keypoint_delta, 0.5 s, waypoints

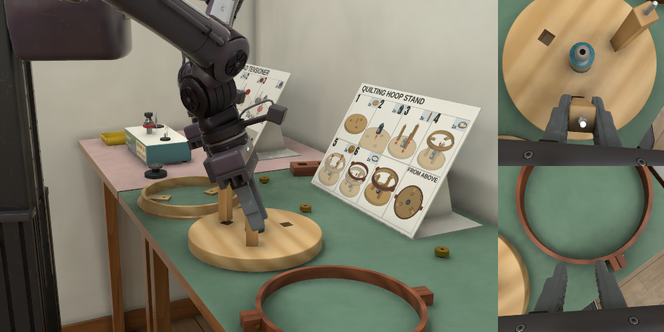R 13 319 831, 35 93 -5, -13 0 -99, 30. L -46 340 1120, 31 92 -22, -58 0 -82, 21. Base. Camera 471, 0 27 96, 100 0 0

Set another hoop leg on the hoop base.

R500500500500500500500500500 L500501502508500509494500490 B500500500
